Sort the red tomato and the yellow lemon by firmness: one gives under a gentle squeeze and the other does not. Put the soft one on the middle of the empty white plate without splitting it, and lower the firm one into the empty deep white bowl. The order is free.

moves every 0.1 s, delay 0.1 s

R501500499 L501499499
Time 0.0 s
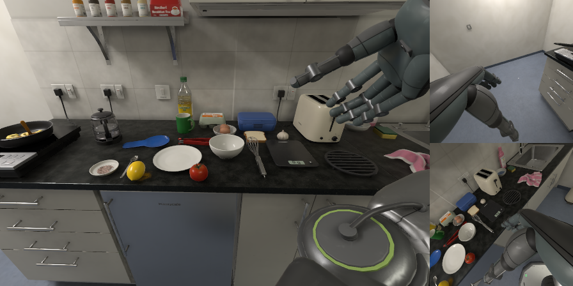C529 R546521333440567543579542545114t518487647i525624648m505625649r485625645l467623622e632506300 L359540226498592538600502501114t518513647i525376648m505376649r485375645l467377622e395496120

R501498499 L501498500
R501495500e500496500 L501495500e500496500
R501490500e500491500 L500490500e500491500
R500485500e500485502 L500485499e498486500
R500480499e500480501 L500480499e499480500
R500475499e500475499 L501475499e500475500
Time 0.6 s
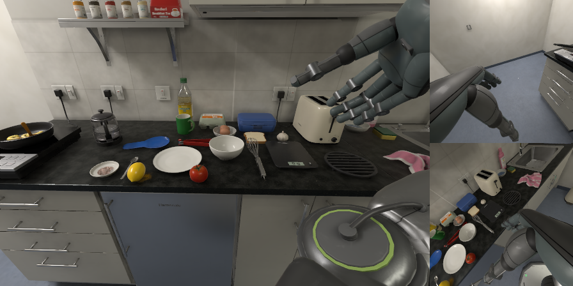C529 R546521333440567543579542545114t518487647i525624648m505625649r485625645l467623622e632505300 L359540226498592538600501501114t518513647i525376648m505376649r485375645l467377622e395495120

R501470499e500471496 L501470500e503470500
R501467499e500469494 L501466500e506467501
R501467500e500469495 L501466500e505467501
R501469500e500470497 L501468499e502470500
R501471500e500472499 L501471499e500472500
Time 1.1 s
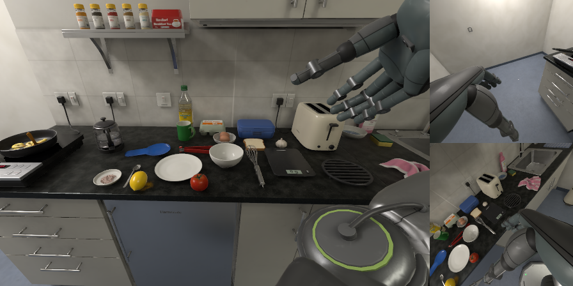C529 R546519333440567543579542545114t518487647i525624648m505625649r485625645l467623622e632504298 L359539226498592538600502501114t518513647i525376648m505376649r485375645l467377622e397493120

R501471499e500472499 L500471500e500472500
R501471499e500472499 L500471500e500472500
R501472499e500472500 L501472500e499472500
R501472499e500472500 L501471499e500472500
R500472500e500472501 L501472499e499473500
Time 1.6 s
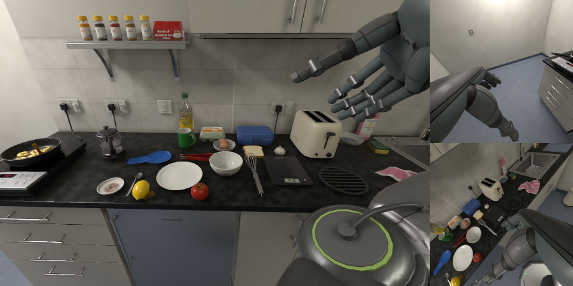C529 R546519333440567543579542545114t518487647i525624648m505625649r485625645l467623622e632505298 L359538226498592538600501501114t518513647i525376648m505376649r485375645l467377622e397494120

R500471500e500472499 L501471499e500472500
R500472500e500472500 L501472500e500472500
R501472499e500473501 L501472500e500472500
R501472499e500472500 L501471500e500472500
R501472499e500473501 L501472500e499473500
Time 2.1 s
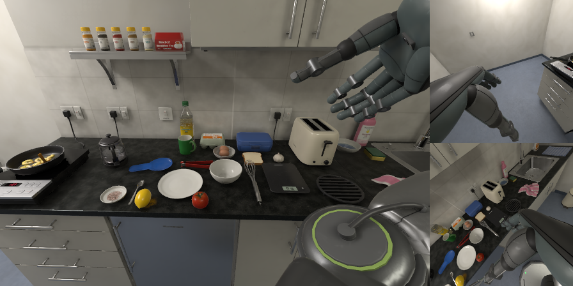C529 R546519333440567543579542545114t518487647i525624648m505625649r485625645l467623622e632505298 L359538226498592538600501501114t518513647i525376648m505376649r485375645l467377622e397494120

R501471500e500472500 L501471499e500472500
R501472500e500473501 L500472499e499473500
R501472500e500473500 L500472499e500473500
R501474499e500474501 L501473500e499474500
R501473499e500473501 L501473500e499473500
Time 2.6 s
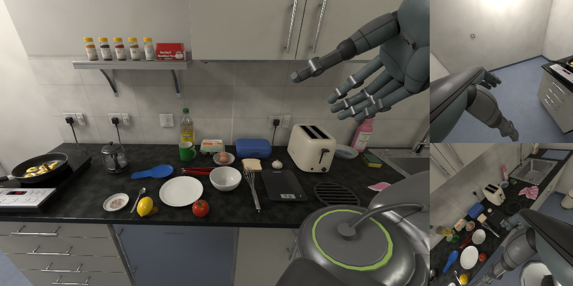C529 R546519333440567543579542545114t518487647i525624648m505625649r485625645l467623622e632504298 L359538226498592538600501501114t518513647i525376648m505376649r485375645l467377622e397493120

R501472499e500472500 L501472500e500472500
R501472499e500472501 L501472499e499473500
R500471500e500472500 L501471499e500472500
R500473500e500472501 L501472499e499473500
R500472500e500472500 L501472500e500472500
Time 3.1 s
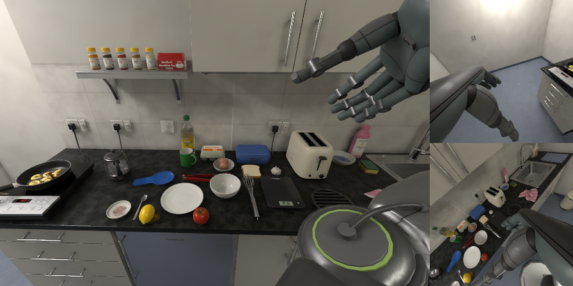C529 R546519333440567543579542545114t518487647i525624648m505625649r485625645l467623622e632504298 L359539226498592538600501501114t518513647i525376648m505376649r485375645l467377622e397494120

R501473499e500473501 L500472500e499473500
R501474499e500474503 L501474500e497474500
R501478499e501476508 L501477499e493478499
R501483499e500481508 L501483499e494483499
R501488500e500487505 L500488500e496489500
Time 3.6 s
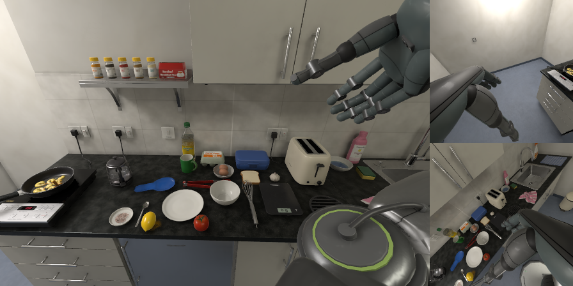C529 R546520333440567543579542545114t518487647i525624648m505625649r485625645l467623622e632505300 L359540226498592538600501501114t518513647i525376648m505376649r485375645l467377622e396495120

hold
hold
L501498499
R501499499
hold
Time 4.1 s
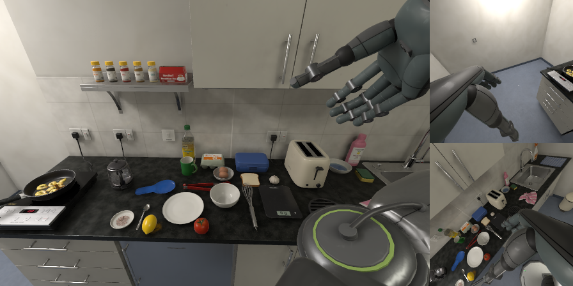C529 R546521333440567543579542545114t518487647i525624648m505625649r485625645l467623622e632506301 L359540226498592538600501501114t518513647i525376648m505376649r485375645l467377622e395496120

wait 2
Ri501500500r500494501
Ri502500500m501500500r500468498l502482507
Ri503500500m502500500r502430472l506446502
Rm502500500r503433442l508426473
Rm502500500r499463442l505446445
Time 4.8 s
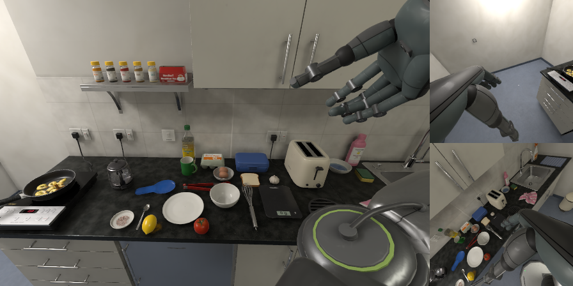C529 R546521333440567543579542545114t518487647i528624649m506625649r489568630l471583629e632506301 L359540226498592538600501501114t518513647i525376648m505376649r485375645l467377622e395496120

Rr501493464l501480452
Rr501500488l501500474
Rr501499496l501500495
R498500500499500501500t500503501i500495501m500497500r500499498l501500496
R492502501496500502500t500506501i500491501m500494500
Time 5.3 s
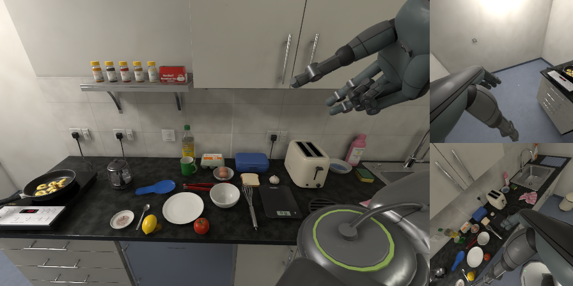C529 R546521333440567543579542545114t518487647i528624649m508625649r488548580l475545573e632506300 L359540226498592538600501501114t518513647i525376648m505376649r485375645l467377622e395496120

R484504503492500504500t500509501i500489500m500491500r500500499l500501498
R475506505489500506500t500510500i500490500m500490500
R467508507485501508500t500510500i500490500m500489500
R461511509482502509500t500510500i500495500m500489500
R457513511480503511500t500505500i500496500m500495500
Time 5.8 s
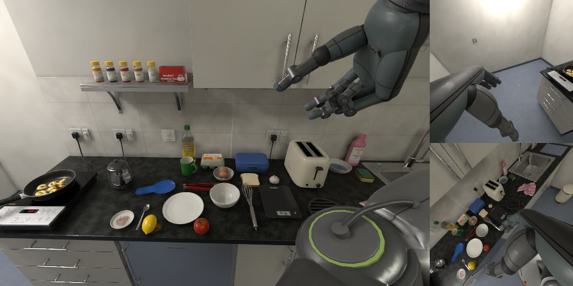C529 R537523334436568534576553538089t518501648i528607649m508610649r488547579l474546571e629501301 L359540226498592538600502501114t518513647i525376648m505376649r485375645l467377622e395496120

R455514512479504512500t500504500i500497500m500495500
R455516513479505512500i500499500m500498500
R456517514479506513500t500514500i500494500m500493499r500501498l501501498
R457519514479507513500t500501500i500499500m500499500r500501500l501500500
R458520515479507513500t500499500
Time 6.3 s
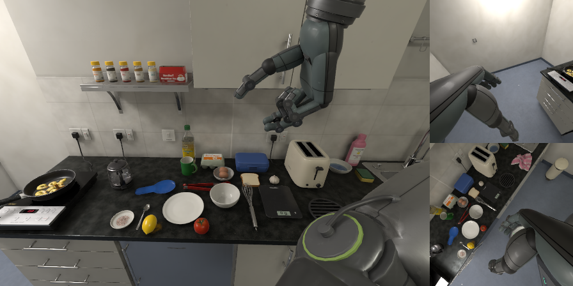C529 R516530339426565518567573512070t518513648i528601649m507601649r488548578l475547570e617489307 L359540226498592538600502501114t518513647i525376648m505376649r485375645l467377622e396496120

R459521515479508513500r500500501
R460523516479508513500
R462524516480509513500
R464526516480509513500
R466527516480510513500
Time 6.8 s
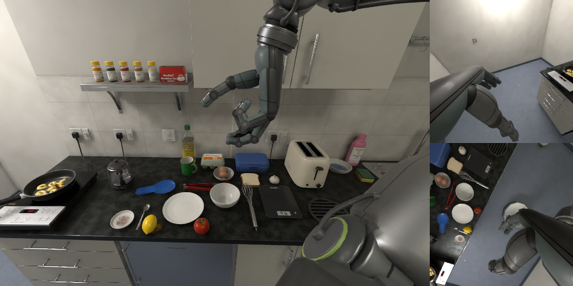C529 R500540345417555510553583483077t518508648i528603649m507603649r488548579l475546571e608484317 L359540226498592538600502501114t518513647i525376648m505376649r485375645l467377622e396496120

R468528516480510513500
R470528516481511513500
R473528515481511514500
R475528515482511514500
R478527514482511514500
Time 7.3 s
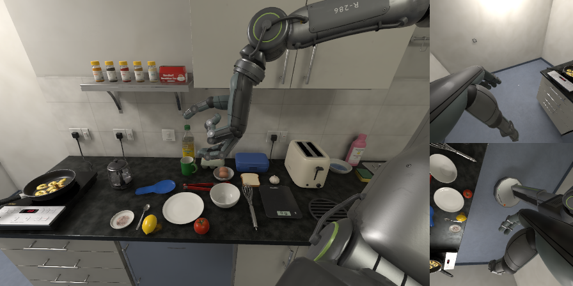C529 R487550352410542509534582454077t518508648i528603649m507603649r488548579l475546571e601486329 L359540226498592538600501501114t518513647i525376648m505376649r485375645l467377622e396496120

R481527514483512514500
R483526514483513515500
R486525514484514515500
R489524514484514515500
R492523513485514515500
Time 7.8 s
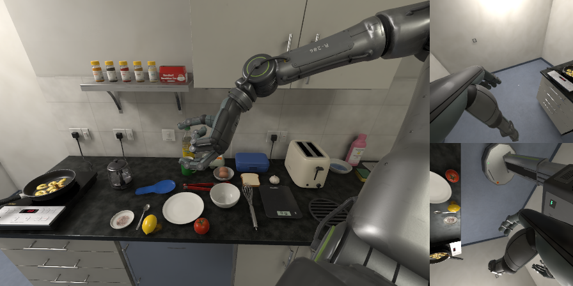C529 R479560358405527517508572432077t518508648i528603649m507603649r488548579l475546571e601496341 L359540226498592538600501501114t518513647i525376648m505376649r485375645l467377622e395497119

R494521513485515514500
R496520514486516514500
R499520514486516513500
R501520514487517513500
R503520515487517513500
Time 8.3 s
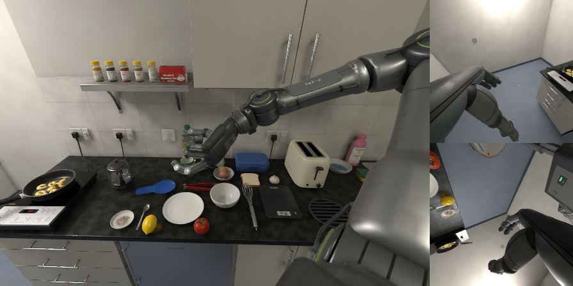C529 R477569365407514534479556420077t518508648i528603649m507603649r488548579l475546571e608514350 L359540226498592538600501501114t518513647i525376648m505376649r485375645l467377622e395497119

R505519515487517512500
R506520515486518512500e520554509
R508521514486518511500
R509523513486518510500
R510524513486518509500
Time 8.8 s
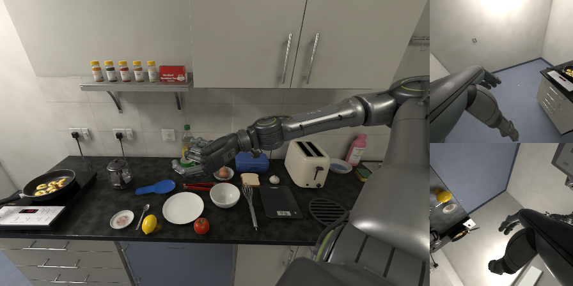C529 R479577372416507554452535420077t518508648i528603649m507603649r488548579l475546571e616537354 L359540226498592538600501501114t518513647i525376648m505376649r485375645l467377622e395496119

R510524512485518509500
R510525512485518508500e513575497
R508528511484518507500e510585494
R506532509483517506500
R503536507482516506500
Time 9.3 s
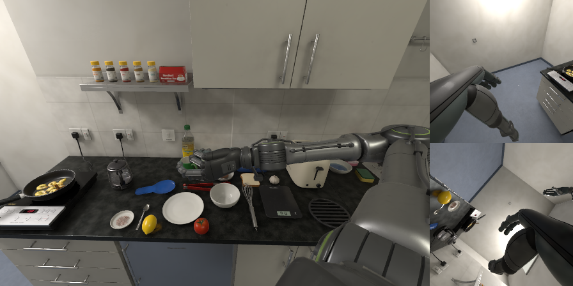C529 R483588379431512571430512430077t518508648i528603649m507603649r488548579l475546571e621568353 L359540226498592538600501501114t518513647i525376648m505376649r485375645l467377622e395497119

R500537507482515505500
R495537506483514505500
R491538506483513504500
R486539506483512503500
R480539506482510501500
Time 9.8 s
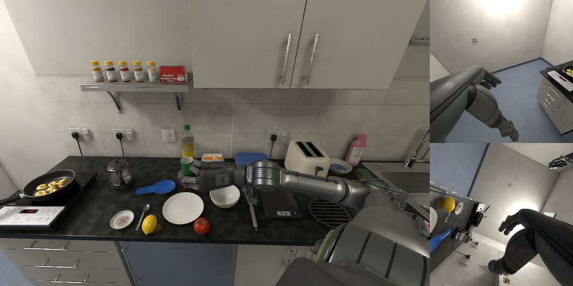C529 R481604382445526579417491445077t518508648i528603649m507603649r488548579l475546571e613608346 L359540226498592538600501501114t518513647i525376648m505376649r485375645l467377622e395497119

R476541506482509500500
R470543507482508499500
R465545507482508499500
R460547506481507497500
R455549504480506495500
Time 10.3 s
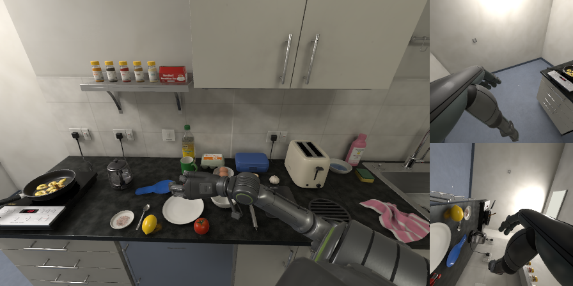C529 R470623386455546577411480459077t518508648i528603649m507603649r488548579l475546571e588640337 L359540226498592538600502501114t518513647i525376648m505376649r485375645l467377622e395496119

R452550501480504494500
R449550497480503493500
R449549491481501491500
R449546486482500490500
R452541482483499490500
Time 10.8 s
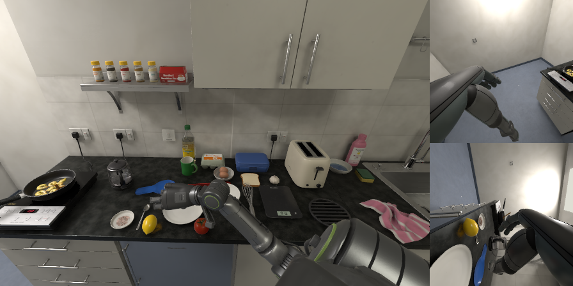C529 R452642385463566565407480468077t518508648i528603649m507603649r488548579l475546571e561654329 L359540226498592538600501501114t518513647i525376648m505376649r485375645l467377622e396497119

R456534480485498491500
R464527480488498493500
R472520483491497494500
R483513487494498496500
hold
